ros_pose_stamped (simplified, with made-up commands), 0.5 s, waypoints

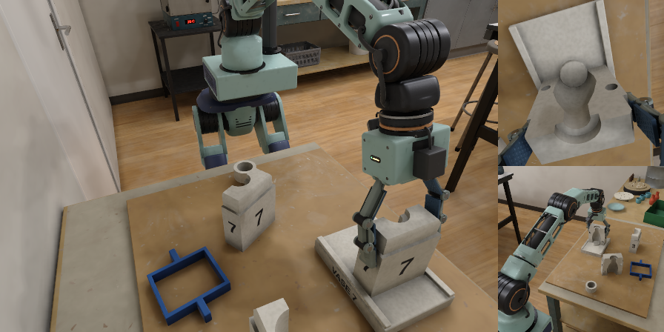R 775 20 920, 26 3 -96, -7 100 1, 109. Base. Camera 1015 -287 1308, -78 23 -58, 31 95 -4
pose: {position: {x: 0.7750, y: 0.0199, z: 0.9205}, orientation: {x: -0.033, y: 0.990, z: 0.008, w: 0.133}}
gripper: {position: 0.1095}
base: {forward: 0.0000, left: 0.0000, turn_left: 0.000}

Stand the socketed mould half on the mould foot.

pose: {position: {x: 0.7742, y: 0.0199, z: 0.9225}, orientation: {x: -0.033, y: 0.990, z: 0.009, w: 0.134}}
gripper: {position: 0.1368}
